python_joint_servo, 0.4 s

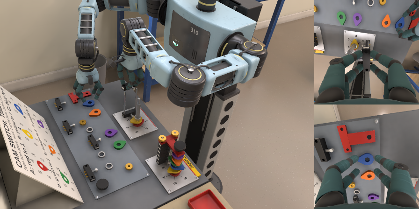R joints 80 58 -97 116 -101 79 71, 414 -213 52, 0 0 -100, -98 21 0, 35, tips 18 -26 131, 19 25 131, -19 25 131, -19 -25 131. L joints 92 8 -86 108 -88 93 12, 320 -61 179, 1 0 -100, 2 -100 0, 14, tips 19 14 130, 19 -16 131, -19 -14 131, -19 15 131. Torso joints 731. Camera 853 699 887, -50 -56 -65, -79 60 9
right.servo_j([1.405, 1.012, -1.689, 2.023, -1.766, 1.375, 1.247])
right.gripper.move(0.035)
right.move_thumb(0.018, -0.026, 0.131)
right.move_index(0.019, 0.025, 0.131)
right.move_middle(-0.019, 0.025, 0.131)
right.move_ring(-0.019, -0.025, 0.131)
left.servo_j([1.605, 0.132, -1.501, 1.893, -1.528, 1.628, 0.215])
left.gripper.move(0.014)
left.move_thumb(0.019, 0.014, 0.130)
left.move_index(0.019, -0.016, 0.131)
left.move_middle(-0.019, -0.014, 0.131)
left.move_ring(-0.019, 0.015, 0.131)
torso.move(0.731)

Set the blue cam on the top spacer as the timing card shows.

right.servo_j([1.405, 1.012, -1.690, 2.025, -1.769, 1.374, 1.248])
right.move_index(0.019, 0.026, 0.131)
right.move_middle(-0.019, 0.026, 0.131)
left.servo_j([1.598, 0.104, -1.503, 1.910, -1.525, 1.628, 0.128])
left.gripper.move(0.000)
left.move_thumb(0.019, 0.009, 0.128)
left.move_index(0.019, -0.007, 0.127)
left.move_middle(-0.019, -0.004, 0.127)
left.move_ring(-0.019, 0.005, 0.127)
